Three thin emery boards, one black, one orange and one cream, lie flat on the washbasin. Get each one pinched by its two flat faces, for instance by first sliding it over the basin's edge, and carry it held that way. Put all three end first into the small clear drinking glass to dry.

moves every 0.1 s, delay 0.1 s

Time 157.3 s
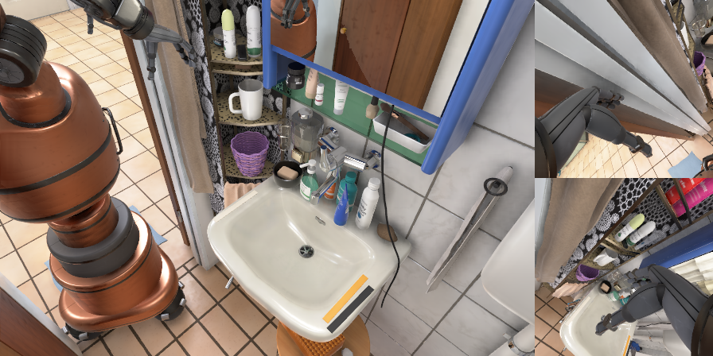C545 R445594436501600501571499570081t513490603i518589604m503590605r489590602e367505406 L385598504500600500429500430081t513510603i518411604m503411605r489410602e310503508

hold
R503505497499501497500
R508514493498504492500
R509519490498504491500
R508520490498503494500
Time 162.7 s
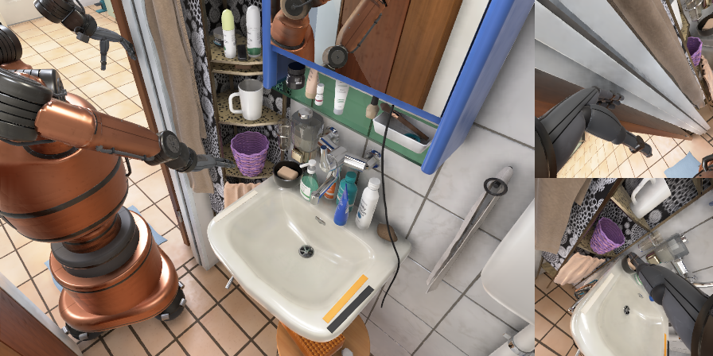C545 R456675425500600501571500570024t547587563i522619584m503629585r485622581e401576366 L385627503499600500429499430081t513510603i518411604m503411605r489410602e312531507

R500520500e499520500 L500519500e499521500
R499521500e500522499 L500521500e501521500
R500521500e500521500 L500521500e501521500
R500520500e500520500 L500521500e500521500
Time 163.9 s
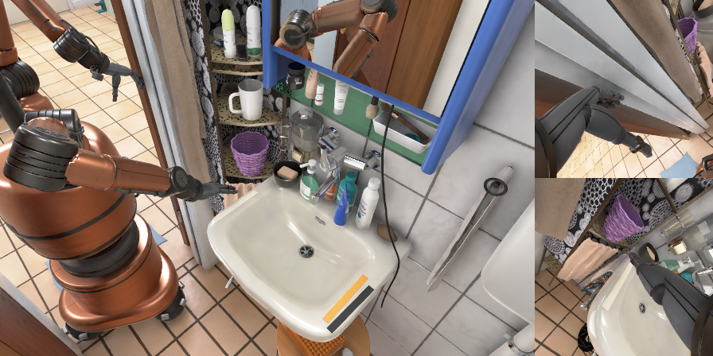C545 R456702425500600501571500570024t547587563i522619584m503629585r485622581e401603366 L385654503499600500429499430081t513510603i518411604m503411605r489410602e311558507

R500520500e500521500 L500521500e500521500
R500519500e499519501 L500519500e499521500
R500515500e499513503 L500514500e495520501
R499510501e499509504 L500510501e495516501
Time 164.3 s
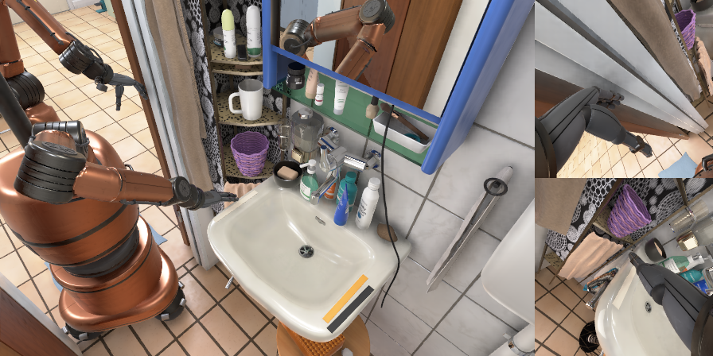C545 R456711425500600501571500570024t547587563i522619584m503629585r485622581e401611366 L385662503499600500429499430081t513510603i518411604m503411605r489410602e311567507

R499505500e499505502 L500506501e498508500
Re500502500 L500502500
hold
hold
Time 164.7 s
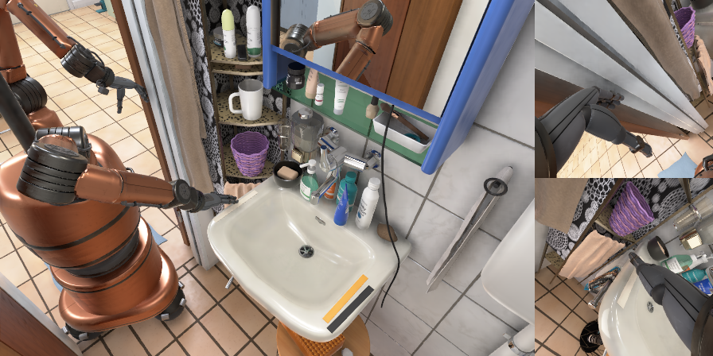C545 R456712425500600501571500570024t547587563i522619584m503629585r485622581e400611367 L385663503500600500429500430081t513510603i518411604m503411605r489410602e310569507

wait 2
R501501500
R502502498
R502504497
R502504497
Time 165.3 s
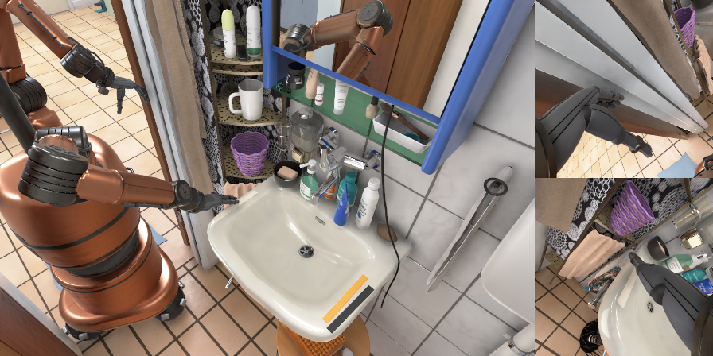C545 R456712424500600500572500570024t547587563i522619584m503629585r485622581e401612367 L385663504499600500429499430081t513510603i518411604m503411605r489410602e310569507

R502504497
R502504498
R501505499
R500505499
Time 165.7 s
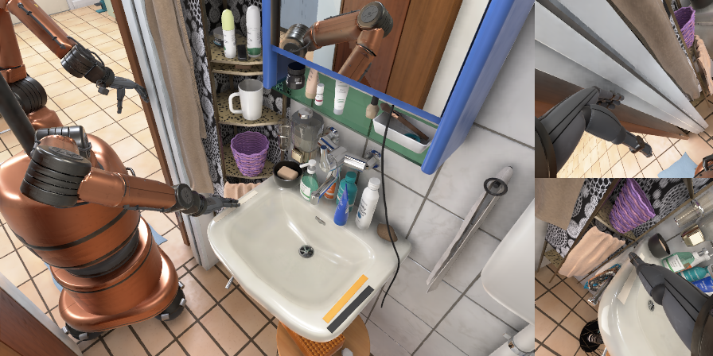C545 R457714423500600501571500570024t547587563i522619584m503629585r485622581e402614366 L385663504499600500429499430081t513510603i518411604m503411605r489410602e310569507

R500505500
R500506500
R500506500
R500505500
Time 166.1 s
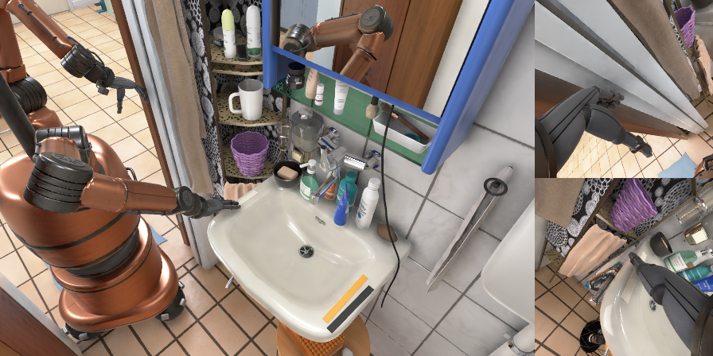C545 R457717423500600501571500570024t547587563i522619584m503629585r485622581e402617365 L385663504500600500429499430081t513510603i518411604m503411605r489410602e310569507

R499505500m501499501
R499506500
R500499500500500500500m501497504
Rm501497504
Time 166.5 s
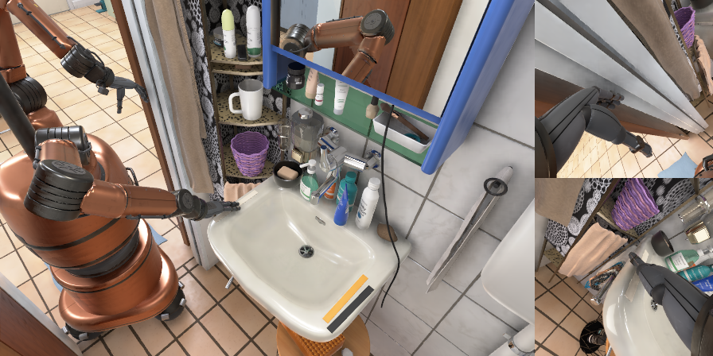C545 R457718423501600501571498570026t547587563i522619584m503632581r485622581e401619363 L385663503500600500429500430081t513510603i518411604m503411605r489410602e310569507

Rm500496505
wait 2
Rm500496504
R499501499
R495501492
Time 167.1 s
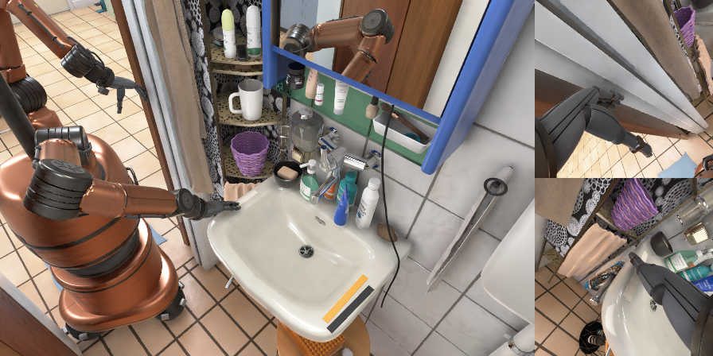C545 R457718423501600501571498570024t547587563i522619584m503630584r485622581e401619364 L385663504500600500429499430081t513510603i518411604m503411605r489410602e310569507

R490502482m501496505
R483502469
R478502459
R477501453m499495506
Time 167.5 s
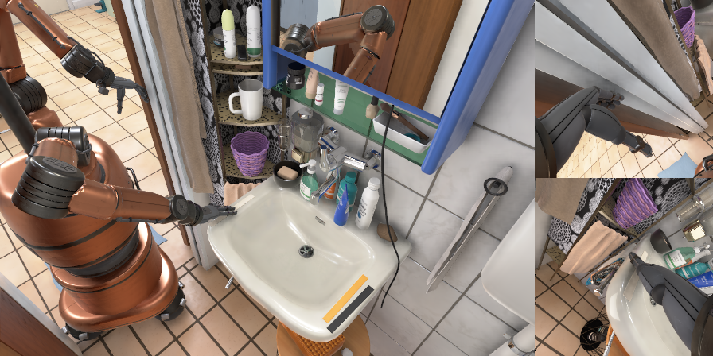C545 R452718413501600501571498570025t546587563i522619584m505630584r485622581e394613363 L385663504499600500429499430081t513510603i518411604m503411605r489410602e310569507

R482501452
R494502452m499495505
R506502451m499496504
R515501457m498495505e512500505
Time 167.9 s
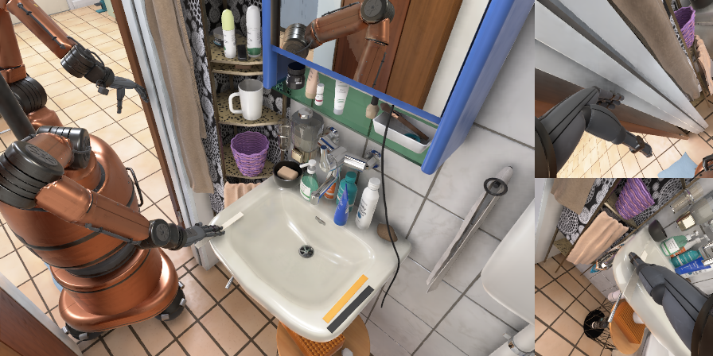C545 R448718393502600502571497570025t546587563i522619584m505630584r485622581e392608365 L385663504500600500429500430081t513510603i518411604m503411605r489410602e310569507

R519501466499500502500m498494506e510506501
R517502476e508509498
R513501484m498494506e505507498
R507497491e502500501
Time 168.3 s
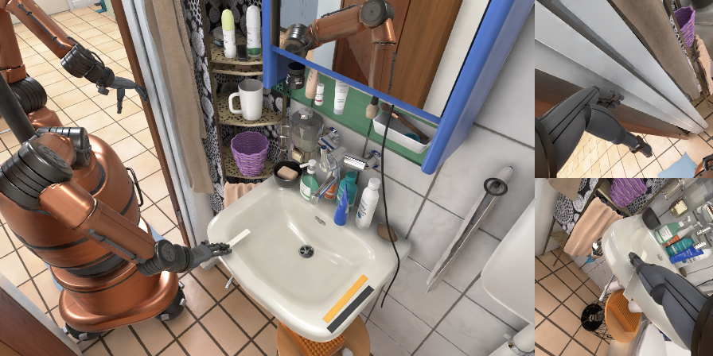C545 R455718381501600502571498571024t546587563i522619583m505629584r485622581e394611364 L385663504500600500429500430081t513510603i518411604m503411605r489410602e310569507

R503491497m498494507e498494503
R501482499e495486506
R500478499m499500501e493483507
R500485500m501504496e495489505
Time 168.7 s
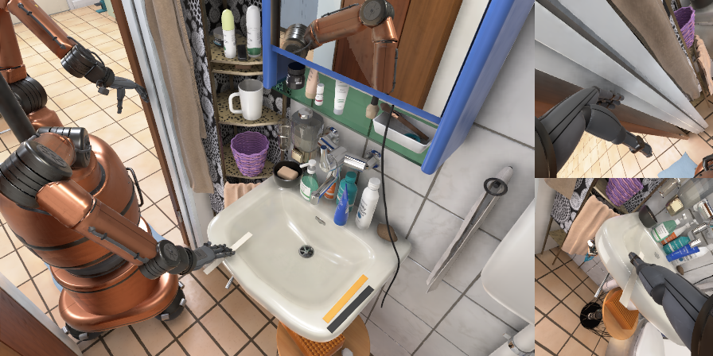C545 R457712379501600501571499570022t546587563i522619583m502624591r485622581e392607366 L385663503500600500429500430081t513510603i518411604m503411605r489410602e310569507

Rm501504495e498496502
Rm501503496
hold
R501498501500502499500
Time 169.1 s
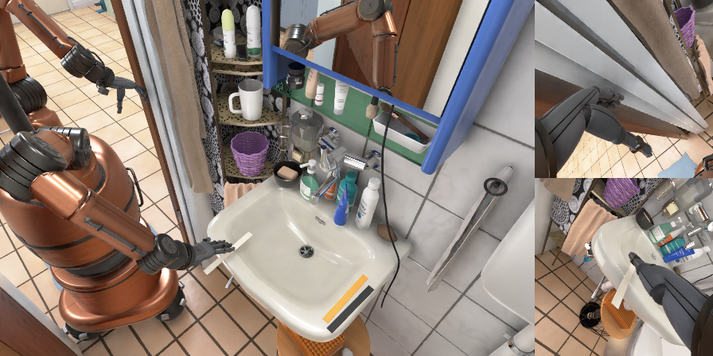C545 R457710379501600501571499570024t546587563i522619583m503628586r485622581e392606366 L385663503499600500429499430081t513510603i518411604m503411605r489410602e310569507

R507492503500507495500
R516485504500513491500
R532480501498520488500
R546480496495524486500
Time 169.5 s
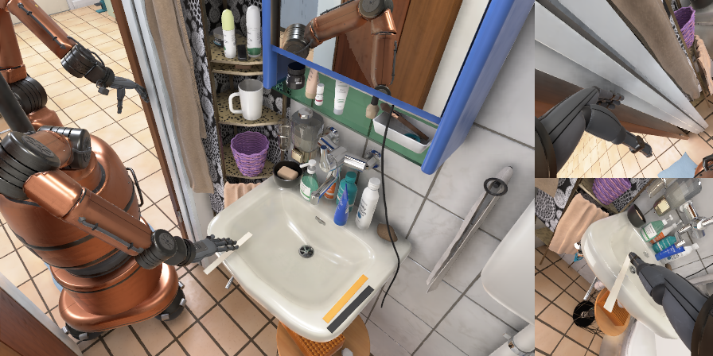C545 R462706380510600500580492559024t546587563i522619583m503628586r485622581e387606364 L385663504500600500429499430081t513510603i518411604m503411605r489410602e310569507

R554487490494524488500
R559495485494522491500
R561503484495520494500
R561508484497520496500e540532503
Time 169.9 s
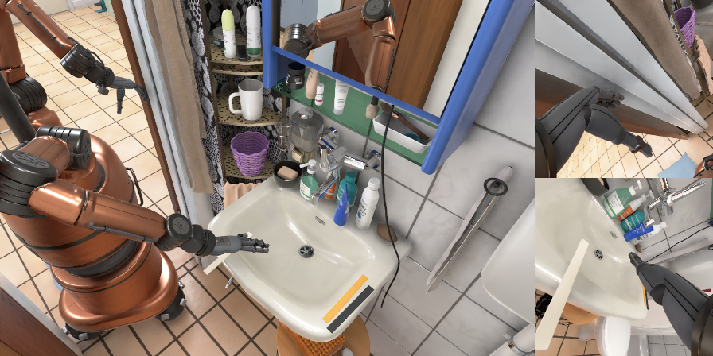C545 R486701375522597487594483530024t546587563i522619583m503628586r485622581e394616362 L385663503500600500429500430081t513510603i518411604m503411605r489410602e310569507

R560513485500520497500e543535508
R560517486503521497500
R560520489506522498500
R558521491509522498500e544546524
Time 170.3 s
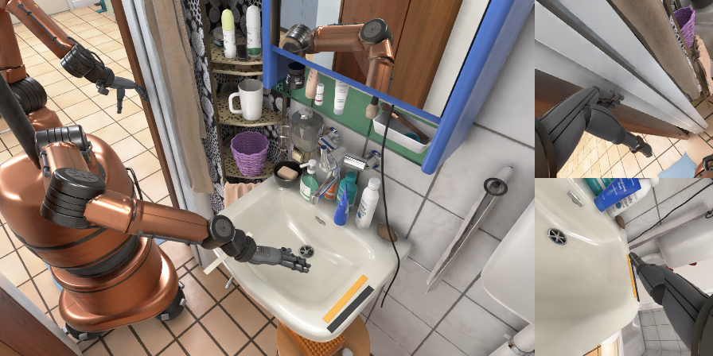C545 R511707369520596483598479499024t546587563i522619583m503628586r485622581e414631368 L385663503500600500429500430081t513510603i518411604m503411605r489410602e310569507

R550520494509519499500e538547526
R539519495509517500500e531542528
R527512498507512499500
R518508500505508499500
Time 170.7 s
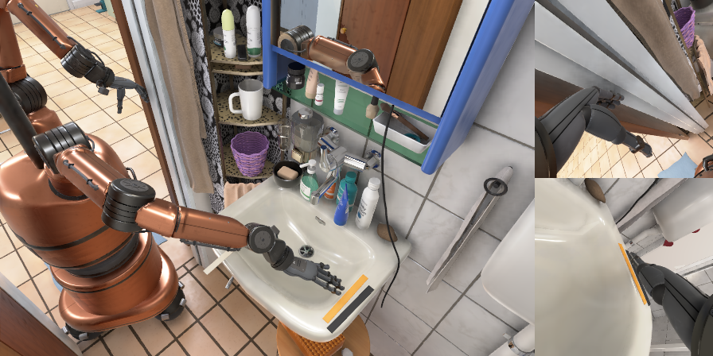C545 R530716368516598492594482470024t546587563i522619583m503628586r485622581e427648379 L385663503500600500429500430081t513510603i518411604m503411605r489410602e310569507

hold
R503501500
hold
hold
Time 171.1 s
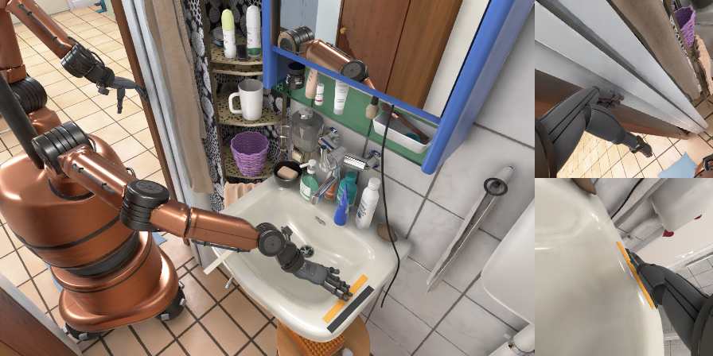C545 R533717368517598494592483465024t546587563i522619583m503628586r485622581e429651381 L385663504500600500429500430081t513510603i518411604m503411605r489410602e310569507

hold
hold
R499500501
R497501502
R496501502
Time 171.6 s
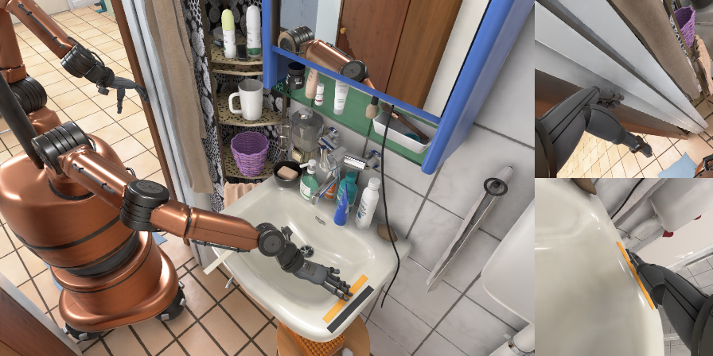C545 R533717368517598494592482465024t546587563i522619583m503628586r485622581e429650381 L385663504499600500429499430081t513510603i518411604m503411605r489410602e310569507

R496502502
R498504502
R499505501
R500505500
